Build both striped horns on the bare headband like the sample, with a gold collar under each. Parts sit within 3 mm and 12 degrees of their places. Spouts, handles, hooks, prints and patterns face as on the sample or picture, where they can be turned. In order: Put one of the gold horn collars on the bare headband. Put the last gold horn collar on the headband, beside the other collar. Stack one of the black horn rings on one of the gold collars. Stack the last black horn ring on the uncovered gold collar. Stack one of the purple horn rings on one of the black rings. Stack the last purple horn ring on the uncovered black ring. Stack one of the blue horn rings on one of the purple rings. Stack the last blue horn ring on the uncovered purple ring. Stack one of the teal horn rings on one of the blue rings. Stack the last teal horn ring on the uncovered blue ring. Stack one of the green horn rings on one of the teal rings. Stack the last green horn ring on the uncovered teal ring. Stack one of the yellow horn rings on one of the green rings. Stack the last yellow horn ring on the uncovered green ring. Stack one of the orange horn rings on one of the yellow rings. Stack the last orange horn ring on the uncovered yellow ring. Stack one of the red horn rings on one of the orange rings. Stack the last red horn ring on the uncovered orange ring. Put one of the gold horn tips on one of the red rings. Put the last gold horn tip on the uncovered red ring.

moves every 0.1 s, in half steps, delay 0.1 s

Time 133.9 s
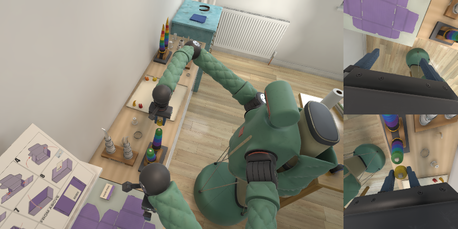C550 R503710408501600500404501527033e549668525 L500689304500600500523500597110e578690223

R502506484
R501512496
R502510501
R504502501
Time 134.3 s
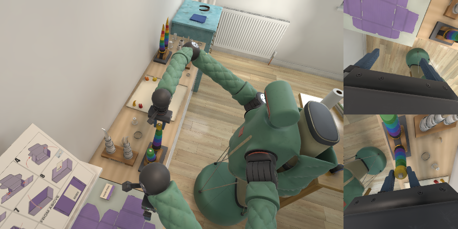C550 R503710402500600500404500529033e547668520 L500689304500600500523500597110e578690223

hold
hold
hold
hold
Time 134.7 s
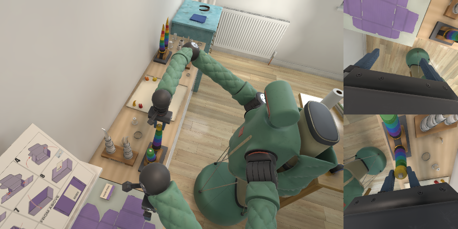C550 R503711402500600500404500528033e547668520 L500689304500600500523500597110e578690223

R503498503
hold
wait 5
R501504503500498500500e495504492
R501510503500496500500
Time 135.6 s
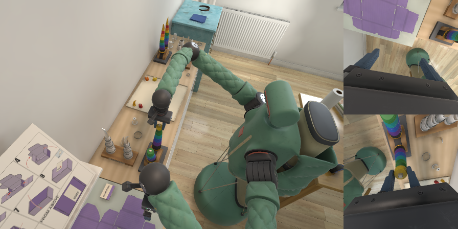C550 R503711402500600500404500528033e547668521 L500689304500600500523500597110e578690223

R502512501
R502512501
R504514501
R503516503
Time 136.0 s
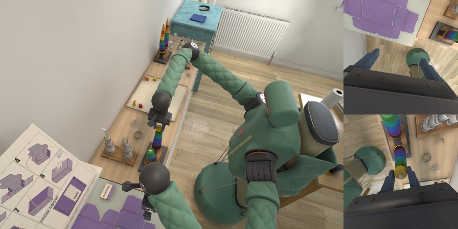C550 R503715402500600500404500527033e547669521 L500689304500600500523500597110e578690223

R501516503
R502518501
R502518501
hold
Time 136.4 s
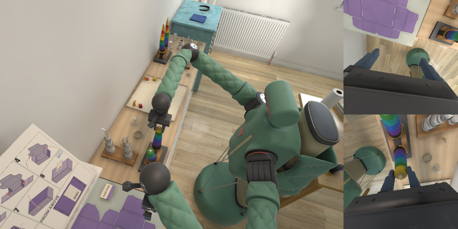C550 R503717402500600500404500527033e546670521 L500689304500600500523500597110e578690223

R500504500
R500498500
R502496501
hold
